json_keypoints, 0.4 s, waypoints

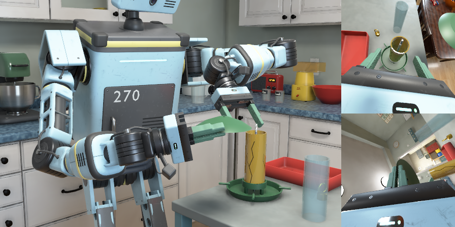R 615 -42 223, 44 88 21, -31 36 -88, 5. L 466 159 191, 72 0 -69, 1 -100 1, 88. Base. Camera 1385 -596 422, -86 48 -17, 48 88 0
{"right": {"points": [562.7, -147.1, 198.3, 619.0, -46.5, 233.8, 611.4, -37.6, 212.2]}, "left": {"points": [379.1, 159.2, 274.3, 466.0, 105.5, 191.5, 465.3, 213.0, 190.9]}, "base": [0.0, 0.0, 0.000]}

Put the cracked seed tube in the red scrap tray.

{"right": {"points": [563.2, -146.9, 197.7, 618.9, -45.6, 231.4, 612.5, -38.1, 213.5]}, "left": {"points": [430.0, 155.9, 215.5, 516.8, 102.4, 132.5, 516.0, 209.9, 131.9]}, "base": [-0.1, -0.2, 0.000]}
